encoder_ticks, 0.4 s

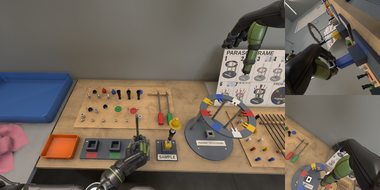R joints 108 63 -69 119 -96 98 -125, 422 -253 412, 0 0 -100, 100 0 0, 96, tips 15 -12 123, 21 106 124, 4 106 125, -13 107 122, -28 104 102. L joints 20 43 -91 127 -70 -49 11, 325 16 98, 99 -5 -14, 4 100 -6, 7, tips 15 -34 125, 24 -56 126, 6 -57 125, -10 -40 66, -21 -39 60. Torso joints 419. Base. Head 0 49. Camera 99 -1 619, 66 0 -75, 0 -100 0
3273,2761,1266,3405,959,3160,622,96,15,-12,123,21,106,124,4,106,125,-13,107,122,-28,104,102,2278,2537,1013,3498,1254,1493,2177,7,15,-34,125,24,-56,126,6,-57,125,-10,-40,66,-21,-39,60,419,0,0,2048,2047,2602

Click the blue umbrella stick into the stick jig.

3273,2760,1265,3404,959,3160,621,96,15,-12,123,21,106,124,4,106,125,-13,107,122,-28,104,102,2261,2533,1012,3450,1202,1503,2232,0,16,-45,122,22,-49,124,6,-53,124,-10,-40,64,-21,-40,58,418,0,0,2048,2047,2602
